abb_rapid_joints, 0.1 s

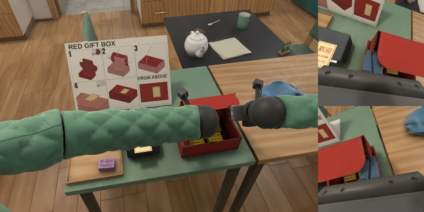R joints 117 47 -111 122 -121 72 88, 786 -179 954, 71 -5 -71, -9 -100 -2, 2. L joints 122 28 -116 115 63 -67 97, 794 9 953, 71 0 -71, 1 -100 1, 2. Torso joints 467. Base. Camera 267 191 1566, 70 -13 -71, -20 -98 -2
T_ROB_R: MoveAbsJ [117.2,47.4,-111.4,121.8,-121.3,71.6,87.6], vmax, fine, tool0;
T_ROB_R: g_MoveTo 1.8;
T_ROB_L: MoveAbsJ [121.9,27.8,-116.4,115.5,63.1,-66.9,97.1], vmax, fine, tool0;
T_ROB_L: g_MoveTo 1.8;
Set_torso [467.4];
Set_base [0.0,0.0,0.0];

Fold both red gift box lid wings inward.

T_ROB_R: MoveAbsJ [115.1,48.2,-112.9,126.6,-135.0,73.1,95.1], vmax, fine, tool0;
T_ROB_R: g_MoveTo 15.8;
T_ROB_L: MoveAbsJ [120.5,27.8,-118.2,120.2,49.4,-69.7,106.8], vmax, fine, tool0;
T_ROB_L: g_MoveTo 0.0;
Set_base [0.0,0.1,0.0];
